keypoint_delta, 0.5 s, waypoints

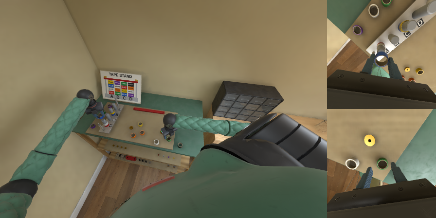R 40 769 381, -1 100 0, 87 0 50, 52. L -485 678 499, 0 100 0, 91 0 41, 37. Base. Camera 1658, 0 76 64, 100 0 0

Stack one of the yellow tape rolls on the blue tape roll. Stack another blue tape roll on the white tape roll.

R505501497502501501502500501 L500500500493500497506500503 B500500500
